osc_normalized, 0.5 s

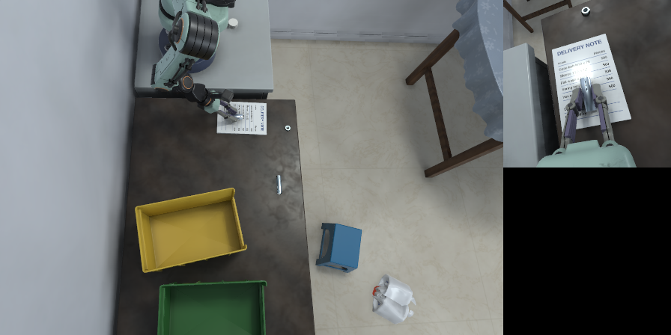R 223 131 25, 3 65 -76, 100 -4 0, 16. Camera 654 98 878, -30 10 -95, 4 100 9

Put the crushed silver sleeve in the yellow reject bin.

[0.158, -0.054, 0.359, -0.070, 0.008, -0.121, 1.00]
